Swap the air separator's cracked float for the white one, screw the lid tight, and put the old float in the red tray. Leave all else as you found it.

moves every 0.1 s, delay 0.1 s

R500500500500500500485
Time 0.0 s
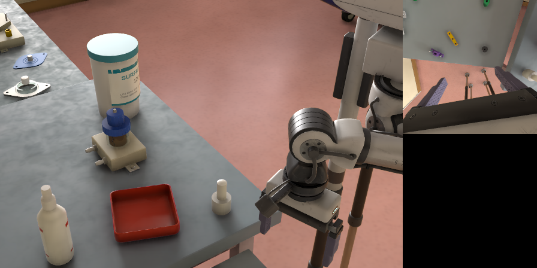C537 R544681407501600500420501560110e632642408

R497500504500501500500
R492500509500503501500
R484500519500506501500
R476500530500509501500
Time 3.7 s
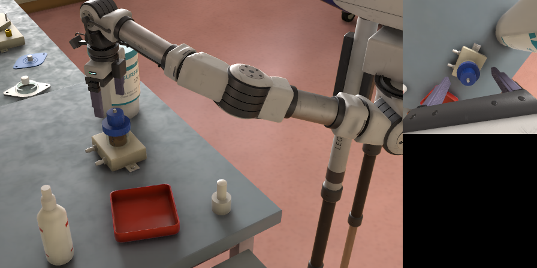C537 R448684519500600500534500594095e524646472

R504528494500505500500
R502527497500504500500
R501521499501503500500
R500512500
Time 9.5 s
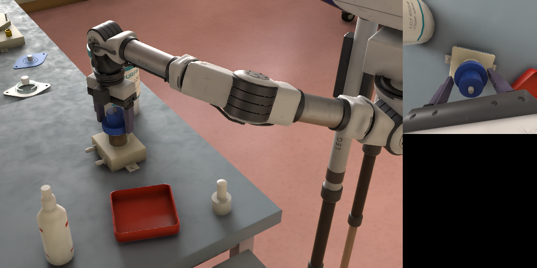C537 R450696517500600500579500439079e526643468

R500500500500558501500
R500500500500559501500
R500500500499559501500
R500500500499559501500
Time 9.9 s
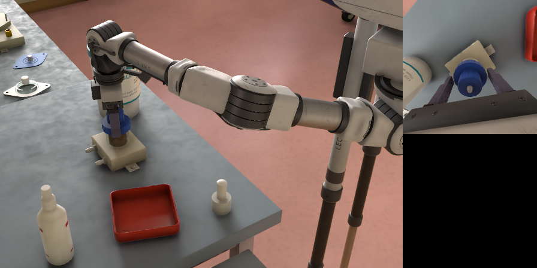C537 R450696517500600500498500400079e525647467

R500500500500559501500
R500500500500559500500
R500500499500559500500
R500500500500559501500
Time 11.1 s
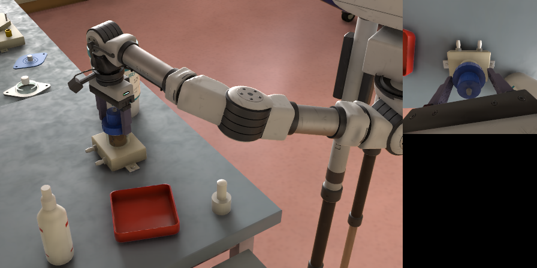C537 R450696517500600500443500582079e523652466

R500500499499558501500
R500500500499557501500
R500500501500551501500
R500500500500542500483
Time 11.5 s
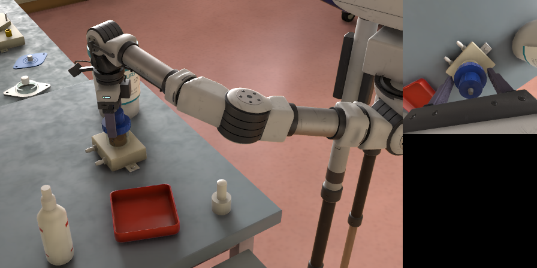C537 R450696517500600500511500599079e523653466

R500500499500525500500
R500500500500510500500
R500500500500502500500
hold
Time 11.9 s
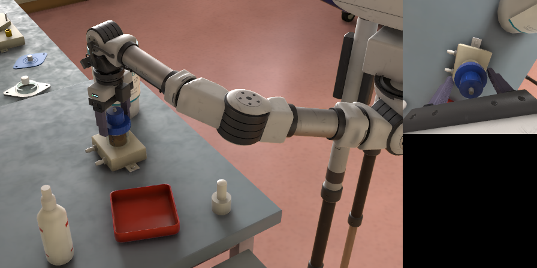C537 R450696517500600500549500587076e523654466

hold
hold
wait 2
R499500499500484500490
R499500499500467500500
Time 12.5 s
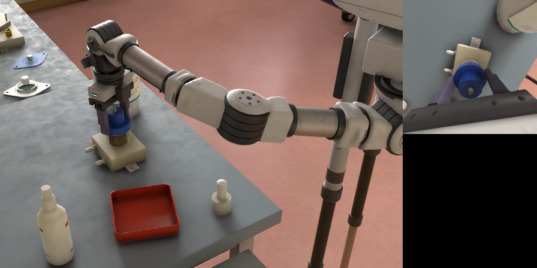C537 R450696517500600500550500587067e523654466

R499499499500453500500
R499499500500446499500
R500499500500442499500
R500499500500441499500
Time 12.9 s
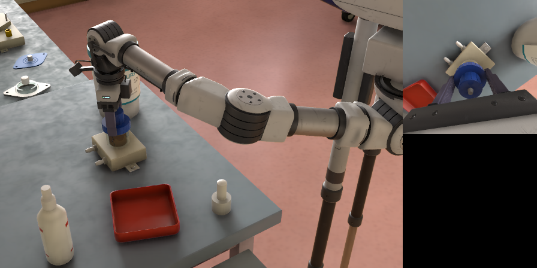C537 R450696517500600500483500599067e524653466

R500500501500440499500
R499500501501441499500
R499500502501441498500
R499500502501441498500
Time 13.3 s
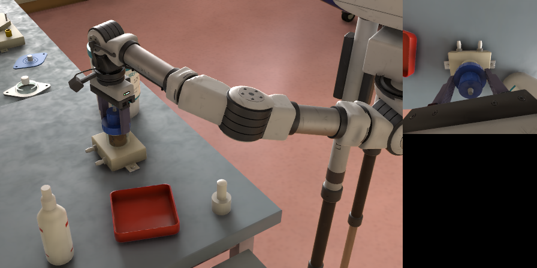C537 R450695516499600499421500562067e524651466

R499500503501441499500
R498500503501441499500
R498500503501440498500
R497500503501440499500
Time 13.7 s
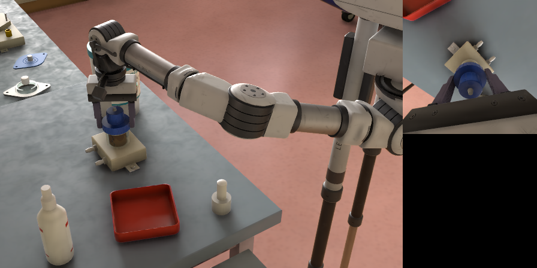C537 R451695516499600499404499473067e525649466

R497500503502441499500
R496500503502441499500
R496500503502441499500
R495500503502440499500
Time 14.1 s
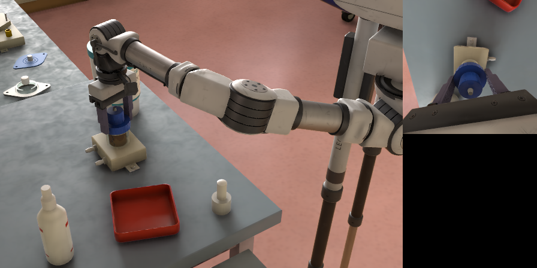C537 R451695516500600498455498411067e525647466

R495500502502440500500
R495500502503440500500
R495500501502441501500
R495500501502441501500
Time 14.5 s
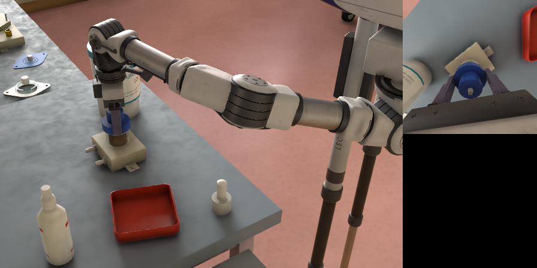C537 R451695517501600498537498407067e525645468

R495500500502441501500
R495500500502440501500e503491501
R495500500501440501500
R496500499501441501500
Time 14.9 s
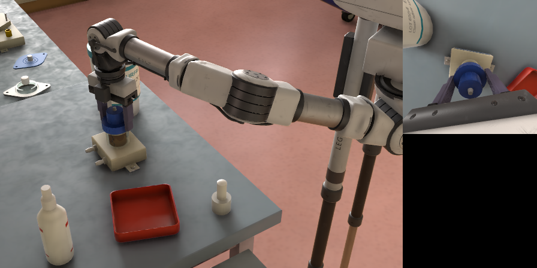C537 R451695517501600499594498465067e526642469

R496500499501441501500
R497500499500442501500
R497500499500448501500
R498500499500457501511
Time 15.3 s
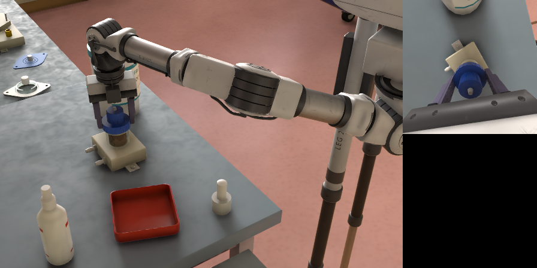C537 R450695517501600500590499544067e527639470

R498500499500474501500
hold
hold
hold
